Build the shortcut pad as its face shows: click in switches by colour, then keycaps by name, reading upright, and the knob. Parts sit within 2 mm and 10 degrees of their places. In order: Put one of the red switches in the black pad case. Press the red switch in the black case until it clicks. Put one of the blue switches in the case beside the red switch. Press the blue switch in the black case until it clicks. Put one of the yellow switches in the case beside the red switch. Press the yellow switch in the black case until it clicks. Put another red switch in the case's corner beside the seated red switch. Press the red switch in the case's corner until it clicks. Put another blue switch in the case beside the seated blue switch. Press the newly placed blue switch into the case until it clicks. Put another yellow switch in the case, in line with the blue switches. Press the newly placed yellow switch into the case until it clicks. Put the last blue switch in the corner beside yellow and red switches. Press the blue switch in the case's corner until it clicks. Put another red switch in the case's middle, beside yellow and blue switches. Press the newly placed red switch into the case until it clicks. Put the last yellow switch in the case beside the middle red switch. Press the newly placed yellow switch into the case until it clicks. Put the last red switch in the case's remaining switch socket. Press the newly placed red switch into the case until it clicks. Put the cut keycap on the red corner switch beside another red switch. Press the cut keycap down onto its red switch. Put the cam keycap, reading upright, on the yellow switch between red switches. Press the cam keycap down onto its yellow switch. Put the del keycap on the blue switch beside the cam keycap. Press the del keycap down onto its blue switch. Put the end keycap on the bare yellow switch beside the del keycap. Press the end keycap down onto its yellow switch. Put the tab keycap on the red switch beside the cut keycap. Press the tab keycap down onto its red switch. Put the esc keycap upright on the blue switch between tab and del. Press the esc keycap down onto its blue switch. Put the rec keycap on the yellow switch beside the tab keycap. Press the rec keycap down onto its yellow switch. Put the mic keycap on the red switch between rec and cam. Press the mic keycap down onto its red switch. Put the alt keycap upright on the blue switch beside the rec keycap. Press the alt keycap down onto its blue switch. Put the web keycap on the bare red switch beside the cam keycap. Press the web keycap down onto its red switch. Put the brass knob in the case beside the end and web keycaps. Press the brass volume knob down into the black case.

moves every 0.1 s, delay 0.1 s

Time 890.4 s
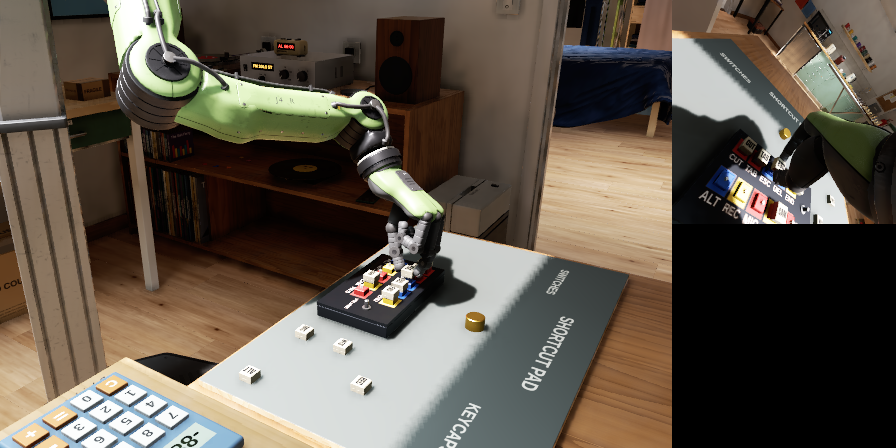C522 R528595447489597479583497444006t515532624i515561625m506544568r490541560e447529441

R500505499
hold
hold
R500500500500500500500
hold
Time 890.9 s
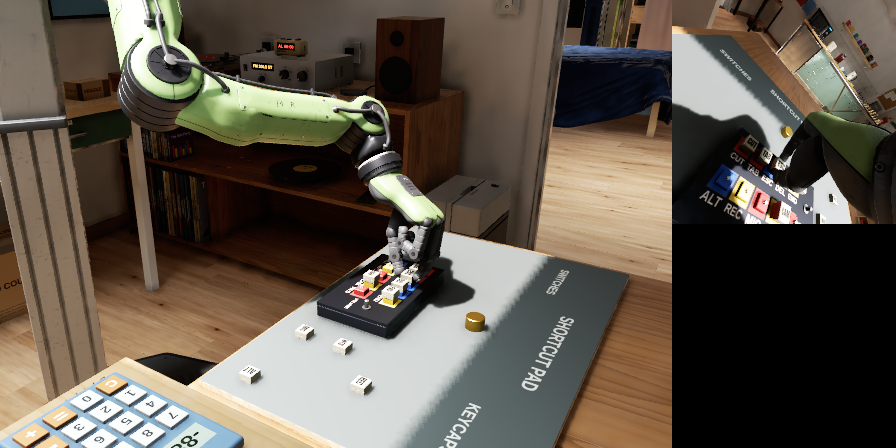C522 R528596447488597480582498443006t515531624i515561625m506544568r490541560e447530442

Rt500503499i500497499
Rt500501500i500499500
Rt500499500i500501500
Rt500498500i500502500
Rt500497500i500503500
